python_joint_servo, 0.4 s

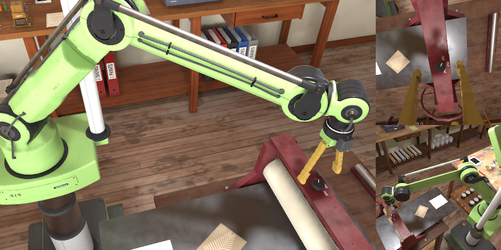R joints -61 43 107 0 90 58, 473 775 1108, -1 0 -100, -5 100 0, 96. Torso joints 314. Camera 975 238 1864, -70 22 -68, 28 96 2
arm.servo_j([-1.071, 0.755, 1.869, -0.008, 1.563, 1.019])
arm.gripper.move(0.096)
torso.move(0.314)

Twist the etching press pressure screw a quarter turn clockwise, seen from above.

arm.servo_j([-1.068, 0.779, 1.895, -0.011, 1.563, 1.017])
arm.gripper.move(0.060)
